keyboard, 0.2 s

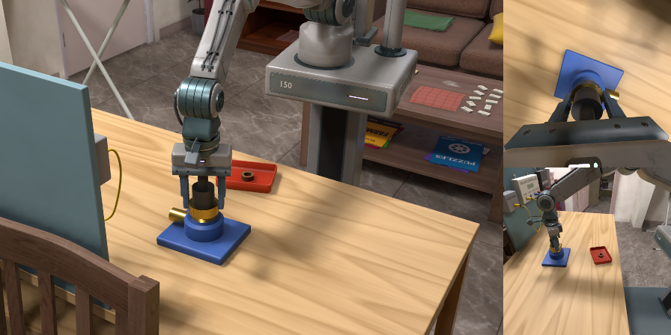R -85 698 1073, 1 100 2, -100 1 3, 58. Base. Camera 787, 1 50 87, 100 -1 0

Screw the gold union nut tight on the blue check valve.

> e23 x10
